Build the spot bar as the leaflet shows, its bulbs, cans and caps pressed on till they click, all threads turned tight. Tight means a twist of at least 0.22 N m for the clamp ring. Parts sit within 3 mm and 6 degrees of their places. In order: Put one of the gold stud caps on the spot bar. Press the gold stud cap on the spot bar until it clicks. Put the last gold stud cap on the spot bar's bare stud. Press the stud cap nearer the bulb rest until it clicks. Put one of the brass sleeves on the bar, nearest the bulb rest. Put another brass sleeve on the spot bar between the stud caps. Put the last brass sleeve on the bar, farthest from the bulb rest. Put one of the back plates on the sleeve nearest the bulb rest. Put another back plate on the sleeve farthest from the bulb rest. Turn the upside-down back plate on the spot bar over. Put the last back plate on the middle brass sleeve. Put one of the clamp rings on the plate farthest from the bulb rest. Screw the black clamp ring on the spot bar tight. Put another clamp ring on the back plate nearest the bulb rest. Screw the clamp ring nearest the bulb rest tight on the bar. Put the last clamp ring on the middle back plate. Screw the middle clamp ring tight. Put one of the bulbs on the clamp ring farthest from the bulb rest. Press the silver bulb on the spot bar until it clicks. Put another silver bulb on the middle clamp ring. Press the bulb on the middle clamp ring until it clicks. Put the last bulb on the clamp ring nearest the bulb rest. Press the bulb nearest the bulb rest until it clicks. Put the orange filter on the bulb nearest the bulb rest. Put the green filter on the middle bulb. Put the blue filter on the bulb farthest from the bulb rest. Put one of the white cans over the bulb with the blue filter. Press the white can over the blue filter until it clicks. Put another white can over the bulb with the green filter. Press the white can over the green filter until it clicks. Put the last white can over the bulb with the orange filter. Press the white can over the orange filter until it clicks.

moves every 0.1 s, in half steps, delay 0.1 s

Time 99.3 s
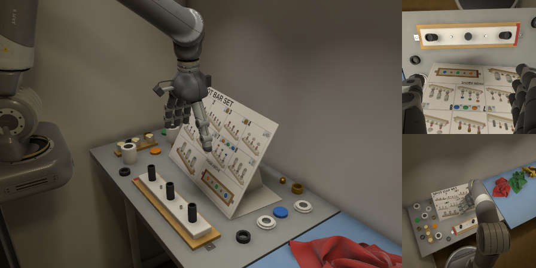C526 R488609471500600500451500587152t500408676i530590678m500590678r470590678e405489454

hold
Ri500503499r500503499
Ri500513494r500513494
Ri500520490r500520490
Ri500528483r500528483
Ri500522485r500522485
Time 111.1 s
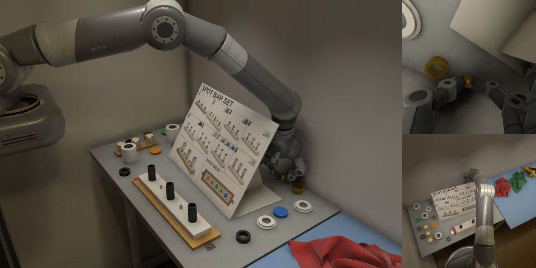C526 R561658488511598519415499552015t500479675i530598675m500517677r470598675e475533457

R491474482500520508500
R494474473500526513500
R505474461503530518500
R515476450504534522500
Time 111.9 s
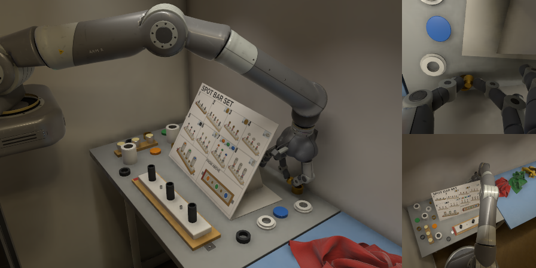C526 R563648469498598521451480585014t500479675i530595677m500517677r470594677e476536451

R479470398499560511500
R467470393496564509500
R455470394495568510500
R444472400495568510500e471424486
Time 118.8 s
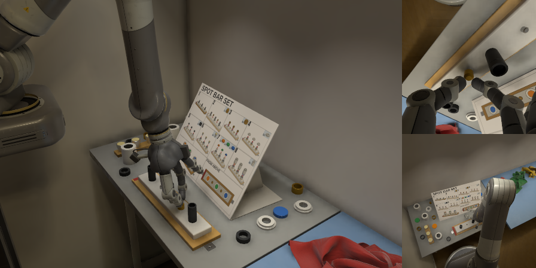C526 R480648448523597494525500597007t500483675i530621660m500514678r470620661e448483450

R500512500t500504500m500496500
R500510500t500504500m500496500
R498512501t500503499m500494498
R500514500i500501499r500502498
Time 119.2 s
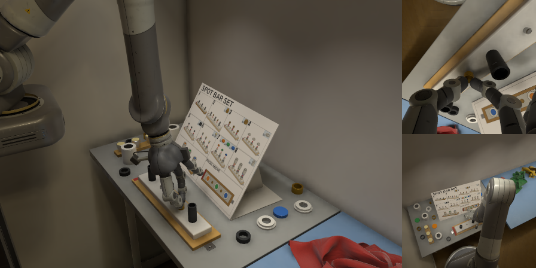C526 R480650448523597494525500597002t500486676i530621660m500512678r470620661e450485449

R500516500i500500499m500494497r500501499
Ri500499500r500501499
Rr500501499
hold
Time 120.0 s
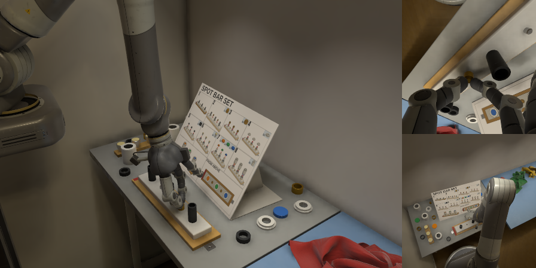C526 R480650448523597494525500597002t500486675i530615665m500512677r470618663e450485449

R500460515503518503500t500495500i500502498m500505500r500501499
R496464522504524505500t500487500i500507494m500513501r500504497
R495472526504528505500i500506496m500512501r500505496
R496474528504530505500t500490501r500505496
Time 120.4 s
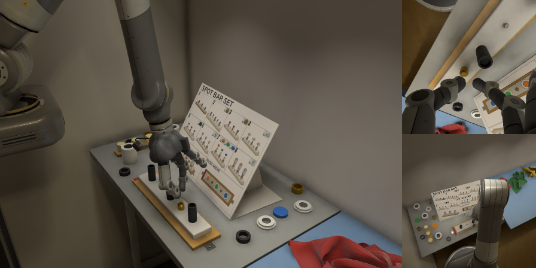C526 R479642451519598493540499592016t500480675i530613667m500519677r470620661e443479458

R494474531504534505500i500509492
R488476539504542505500i500508493r500502498
R483480549506550505500i500507494m500501500e456496577
R478480554507554504500e458496556
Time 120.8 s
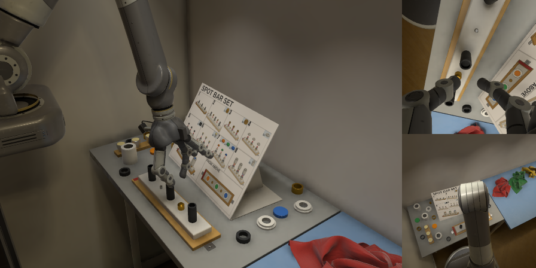C526 R477637459513599492565498576029t500473676i530622659m500525678r470623659e434477475

R476482555508556506500e460496547
R473486566509562504500r500503497e458498550
R471490573509568502500
R471492579509572502500
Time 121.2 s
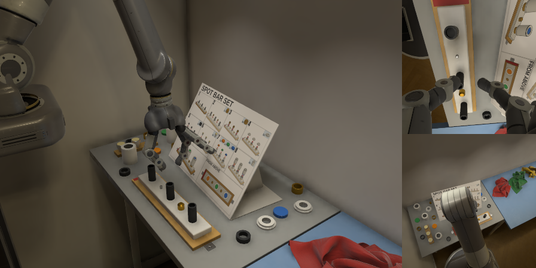C526 R471633473507600494592496539030t500473676i530625657m500525678r470622659e425476487

R474492591510578499500
R476494598510580499500
R483498607508580500500
R490500615508582500500
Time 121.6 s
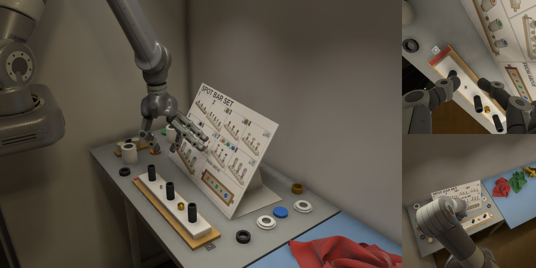C526 R466631494505600497598495479030t500473676i530625657m500525678r470622659e412478502

R495502620508580500500
R497504620510576499500e433554570
R501504618510574497500e434558565
R503504618507574496500
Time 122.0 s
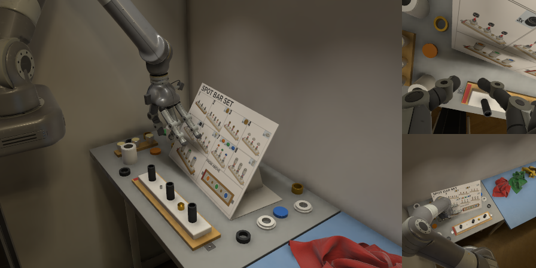C526 R465632520505600501567497426030t500473676i530625657m500525678r470622659e396489519

R505506617507574494500
R507506617508572493500
R511506618508570493500
R517510616507570494500
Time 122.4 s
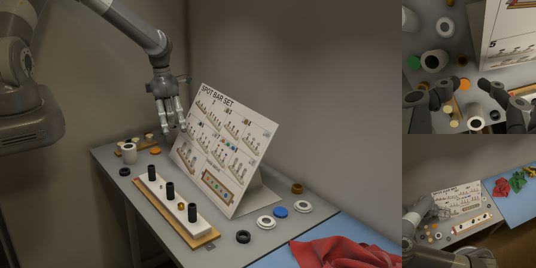C526 R467633547509600501517500401030t500473676i530625657m500525678r470622659e382504532

R523512616508568493500
R495500504500502500500
hold
hold
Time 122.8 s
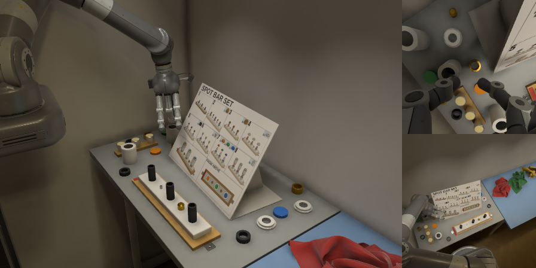C526 R468633554511599500502500400030t500472676i530625657m500525678r470622659e379512536

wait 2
R498500501
Re523472487
Re543450475
Re550448471
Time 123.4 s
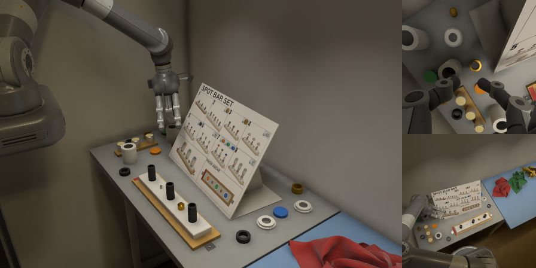C526 R467633555511599500503500400030t500472676i530625657m500525678r470622659e380510535

Re549454469
Re547458470
R500500500e545464470
Re545468470
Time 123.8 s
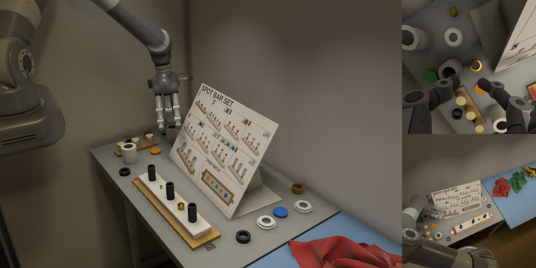C526 R468633555511599501503500400030t500472676i530625657m500525678r470622659e391499528

Re544472471
Re542476471
Re540478472
Re540482472
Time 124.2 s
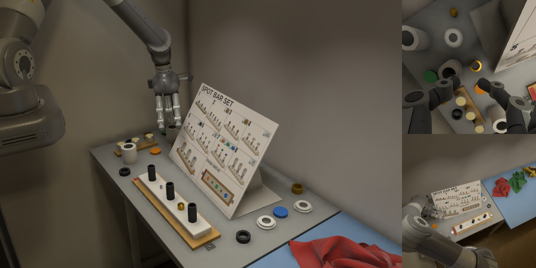C526 R468633554511599501503500400030t500472676i530625657m500525678r470622659e401493521

Re538484472
Re538486474
Re536488475
R500500500
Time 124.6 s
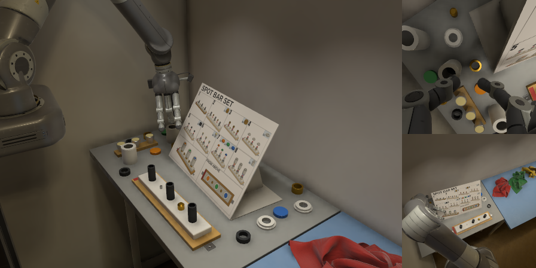C526 R468633554511599500503500400030t500472676i530625657m500525678r470622659e409489515

hold
hold
hold
hold
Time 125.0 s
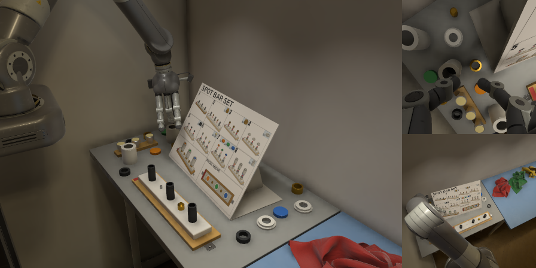C526 R468633555511599500503500400030t500472676i530625657m500525678r470622659e411489514

R501500510502506499500
R505502524502514499500
R510506543501524498500
R515510560503534497500
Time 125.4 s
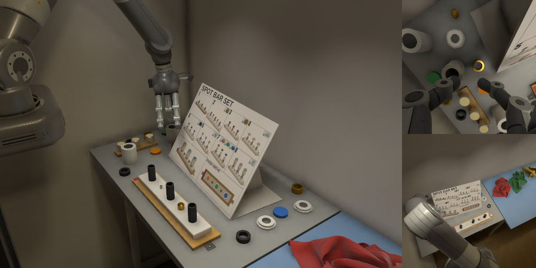C526 R468633557511599501497501400030t500472676i530625657m500525678r470622659e411490515

R520512577505542494500
R527512586504544493500
R535516577506532492500
R543518561507516490500
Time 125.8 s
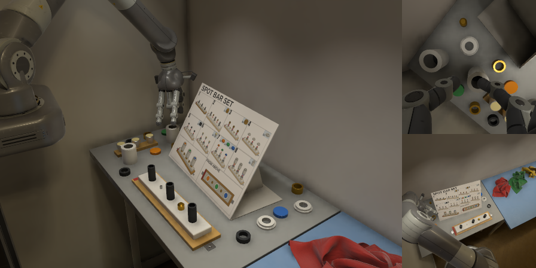C526 R473636573515599499467504406030t500472676i530625657m500525678r470622659e407502526

R550518536507502488500
R553516516506492486500
R557520494502484485500
R559524473497480484500e526510497
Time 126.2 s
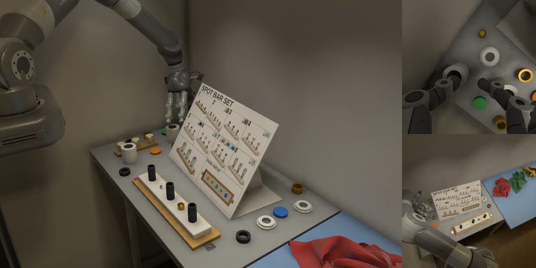C526 R484640583523597502464511407030t500472676i530625657m500525678r470622659e408512531

R556534457490484486500
R551538452484490488500
R542534459483496492500
R534524467484502496500
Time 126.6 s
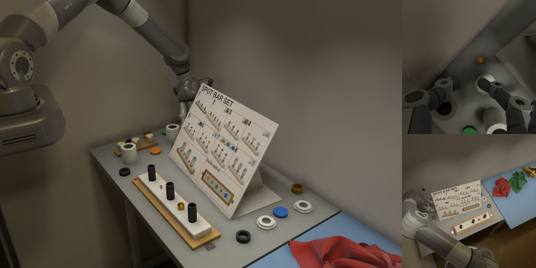C526 R496647574532595498476506403030t500472676i530625657m500525678r470622659e413517532

R526514476487504498500
R516510485491504498500
R508504493496502499500
hold
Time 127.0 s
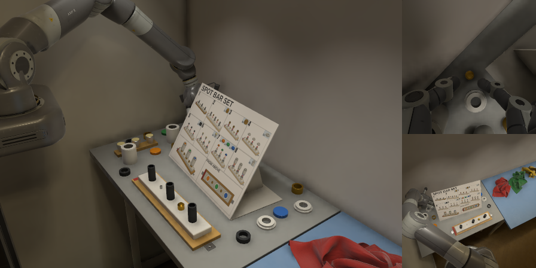C526 R502651569533594488474497404030t500472676i530625657m500525678r470622659e414525534

hold
hold
R504508499
R508518498
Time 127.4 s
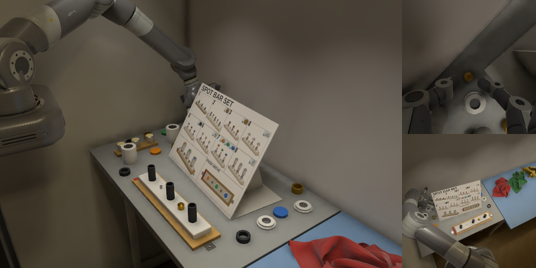C526 R502651568533593488473497404030t500472676i530625657m500525678r470622659e414525534

R510532497
R510540497
R505534496
R501520498
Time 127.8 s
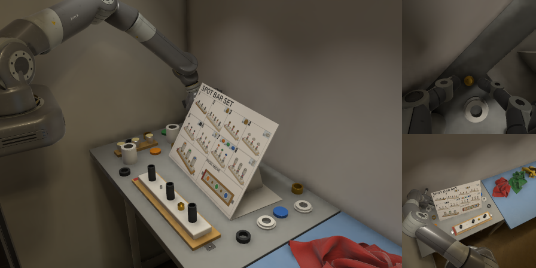C526 R504657568533593488473497404030t500472676i530625657m500525678r470622659e417530535

R500508500
hold
hold
Rt500509500m500492500r500503497
Rt500502500m500498500r500502498
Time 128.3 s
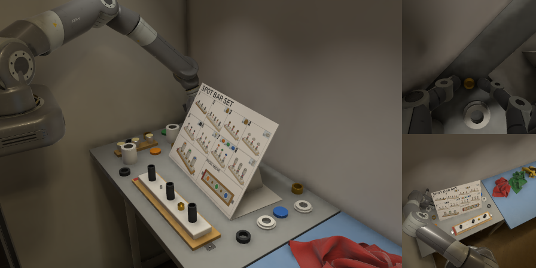C526 R505660568533593488473497404030t500473676i530625657m500525678r470622659e417532535

Rt500505498i500498502m500494498r500500499
Rt500508498i500493506m500490497r500496503
Ri500492506m500490497r500493505
Rt500505499i500492507m500494499r500494505
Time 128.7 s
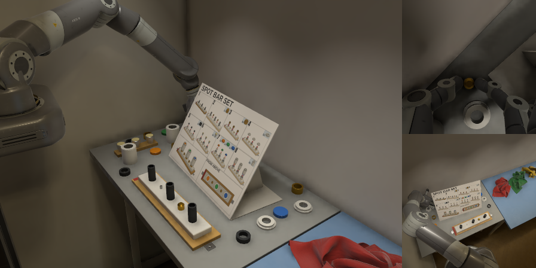C526 R505660568533593488473497404018t500478675i530623659m500519677r470618663e417533535

Rt500504499i500492506m500494499r500496503
Rt500505499i500492506m500493498r500498501
Ri500492505m500492498
Ri500492505m500492497r500498501
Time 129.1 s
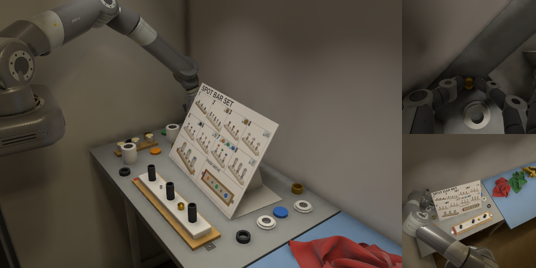C526 R505660568533593488473497404015t500480675i530612667m500518677r470609669e417532535

Rt500506498i500493504m500491497r500496503
R500496500i500492504r500494503
R498490501i500494503r500496502
R492484502i500494503r500500499
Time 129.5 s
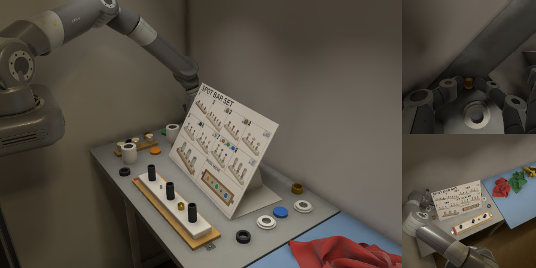C526 R505660568533593488473497404015t500480676i530603672m500518677r470605672e417532535

R487480506500498500500i500494503r500497501
R478476511502490499500r500495502
R468474513504482501500r500493503
R462468513504464505500r500494503
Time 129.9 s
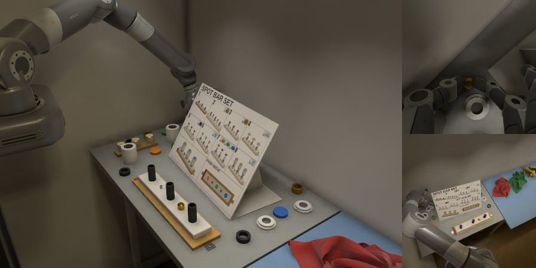C526 R502656569534593490477498403015t500480676i530596676m500518677r470601673e415528535

R465462508502440508500
R468464503499422511500
R465468502494412516500
R461472503490406517500e585446419
